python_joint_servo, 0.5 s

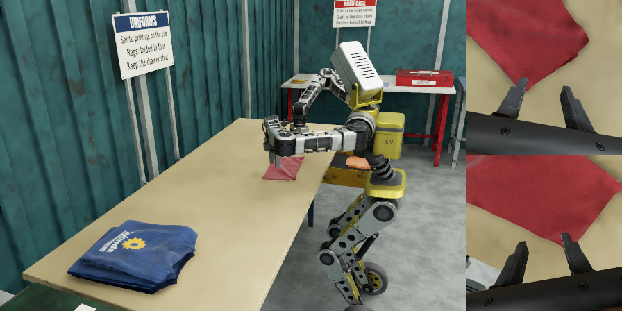R joints 120 30 -120 119 106 -64 34, 367 -92 910, 4 3 -100, 71 -71 0, 48. L joints 92 40 -90 106 95 -89 -70, 421 136 906, -4 -6 -100, -71 70 -1, 48. Torso joints 349. Base. Camera -108 1711 1620, 40 -84 -37, -91 -41 -5
right.servo_j([2.098, 0.520, -2.096, 2.069, 1.849, -1.123, 0.592])
right.gripper.move(0.048)
left.servo_j([1.602, 0.706, -1.571, 1.844, 1.655, -1.548, -1.215])
left.gripper.move(0.048)
torso.move(0.349)
base.move(0.000, 0.000, 0.000)

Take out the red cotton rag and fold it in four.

right.servo_j([2.107, 0.347, -2.079, 2.001, 1.890, -1.098, 1.020])
right.gripper.move(0.052)
left.servo_j([1.613, 0.646, -1.591, 1.688, 1.666, -1.563, -1.657])
left.gripper.move(0.052)
torso.move(0.342)
